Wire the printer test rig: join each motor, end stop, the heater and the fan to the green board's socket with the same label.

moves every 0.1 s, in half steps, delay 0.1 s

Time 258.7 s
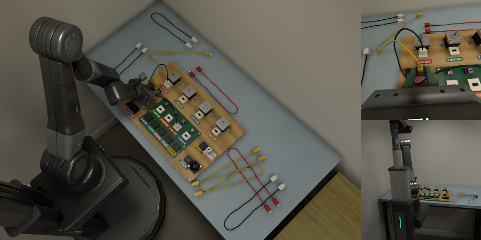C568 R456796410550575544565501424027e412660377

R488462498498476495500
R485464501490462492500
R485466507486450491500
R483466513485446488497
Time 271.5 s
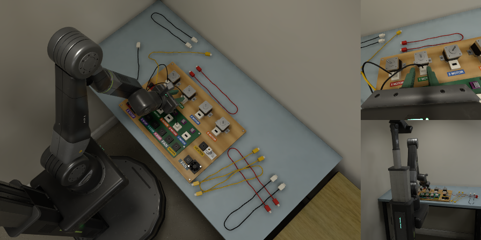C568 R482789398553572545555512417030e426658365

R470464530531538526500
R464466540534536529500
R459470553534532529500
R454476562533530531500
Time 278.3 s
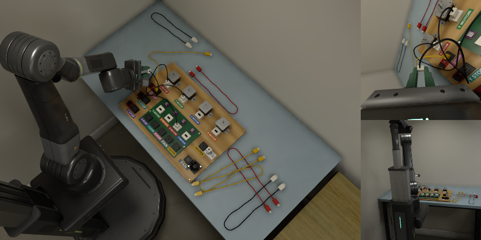C568 R451777419541571557494564424016e404648357

R526518405465470462500
R523524415464470464500
R521528425464468465500
R518532440465464468500
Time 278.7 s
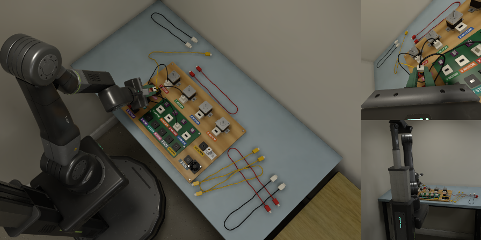C568 R457780399550571550529540413016e406648356

R512536451465462472500
R506536466470466476500
R503532480476470483500
R502530490484480492500
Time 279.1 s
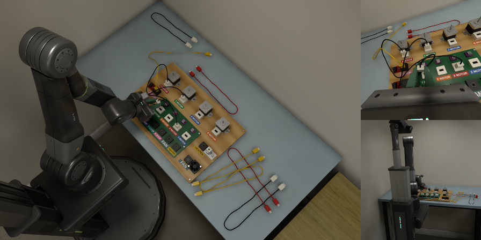C568 R460787388552572546558510419016e414653364

R501530492490492498500
R500522494494498500500
hold
hold
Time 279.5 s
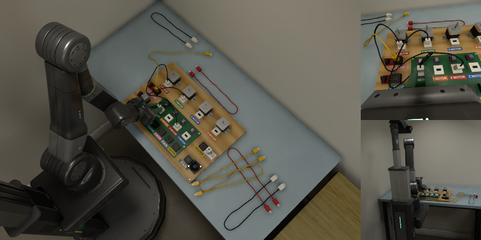C568 R460794387550574544566500424016e419658370

hold
R500498500500502500500
R499498502
hold
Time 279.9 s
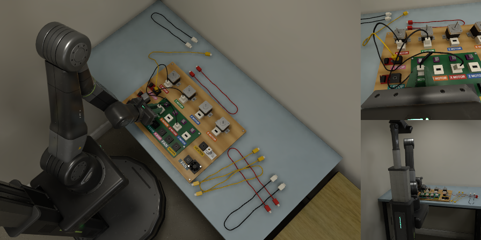C568 R460794387551574544565500424016e418658370

R500500500
R500506500
R498510499
hold
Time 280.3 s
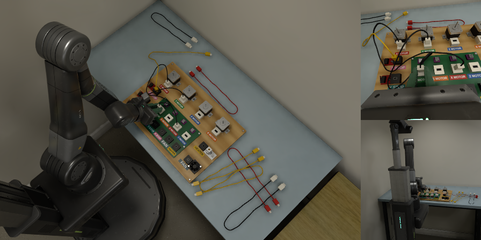C568 R460794387551574543565500424016e419658371

hold
R498498510
R497500520
R497500526
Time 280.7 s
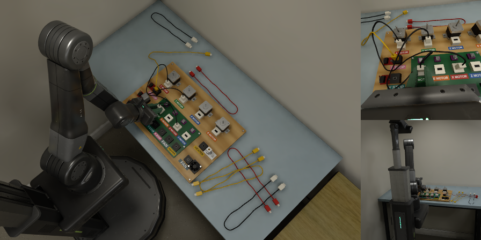C568 R460795388551574543565500424016e419659373

R496498524
R498496510
R500494494
R502494482
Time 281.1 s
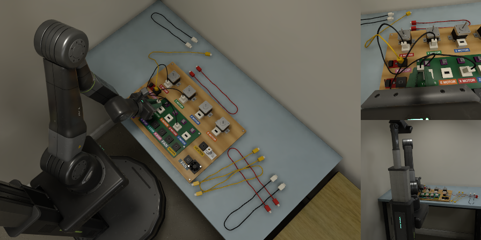C568 R459795392551574543565500424016e417659373

R502494477
R502496477
R501496479
R500498487
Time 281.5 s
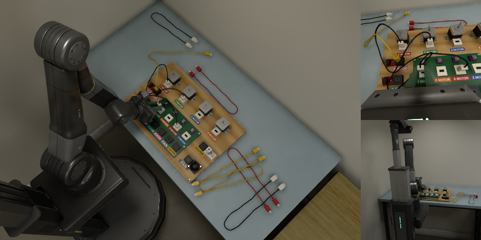C568 R460794388551574543565500424016e418658371

R499498496
hold
hold
R500502500
R502506501501500498500
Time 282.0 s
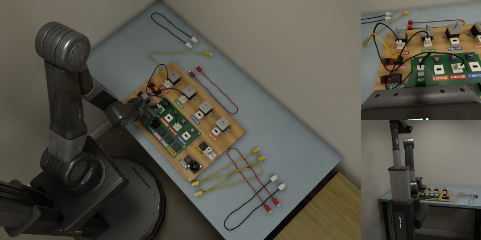C568 R460794387551574543565500424016e418658370

R500510500
R499510497
R501510498
R500514500
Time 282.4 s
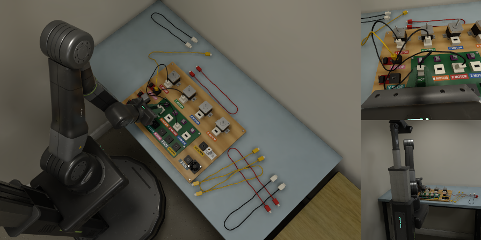C568 R460796387551574544565500424016e420660373

R500518500
R500522500
R500520500
hold
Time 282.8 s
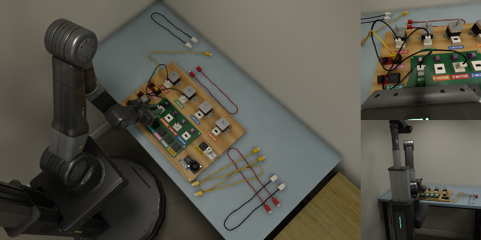C568 R460797387553573544565500424016e421663377

hold
R500504500
R500498500
hold
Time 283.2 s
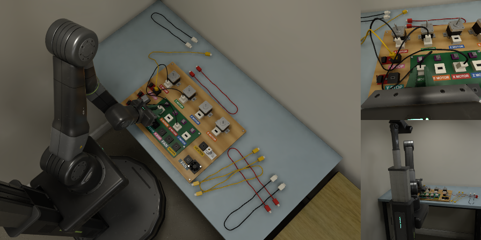C568 R460797387552573544565500424016e421663377

hold
R500496500500500500514
hold
hold
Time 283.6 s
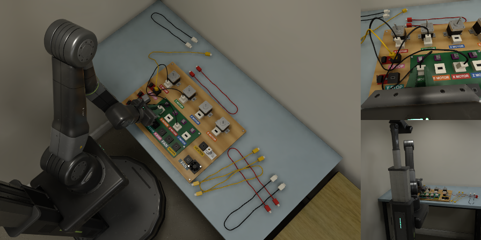C568 R460797387551574543565500424020e421662376

hold
R499496497
R495480496501496498500
R492462499501490498500
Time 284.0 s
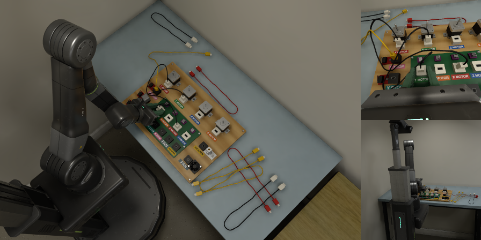C568 R460796387551574544565500424030e421662375

R490452509493476502500
R492452521484464503500
R500456536478454501500
R505460555474448497496
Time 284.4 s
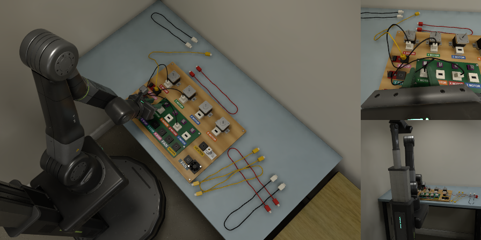C568 R458787390541578548579495439030e414652361

R513468569470448493500
R516476578471448492500
R521482589469450491500
R523486594467452490500
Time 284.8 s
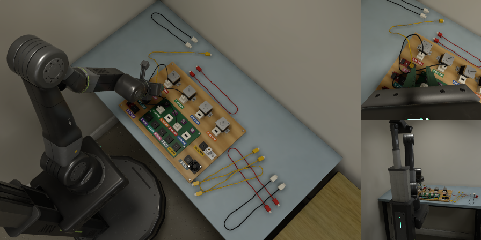C568 R462780406527586543596481477026e410648354

R528490598466454488500
R531494601465454485500
R534498604463456484500
R536500605462458482500
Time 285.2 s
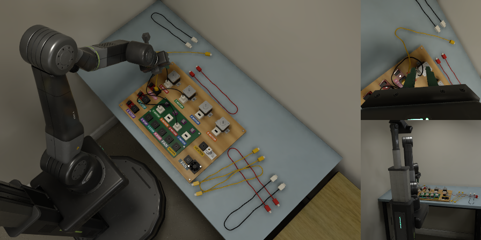C568 R468779428524593528594471518026e412653365

R536504605462460482500
R537506603460464481500
R538510599457466478500
R538512593455468477500
